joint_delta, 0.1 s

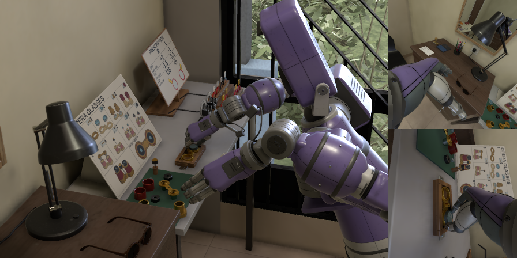R joints 78 76 -68 113 34 -40 4, 543 -350 34, 41 -44 -80, 73 68 0, 16, tips 15 25 125, 15 69 126, 6 44 68, -10 41 61. L joints 101 138 -36 133 123 -61 80, 296 363 382, 48 -57 -67, -62 -76 20, 96, tips 15 12 123, 21 -106 124, 4 -106 125, -13 -107 122. Torso joints 410. Base. Camera -33 1544 1169, 25 -84 -48, -96 -28 -2

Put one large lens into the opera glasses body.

R494497499496491505505485t501505499i501494499m500500500r500500500 B500500500
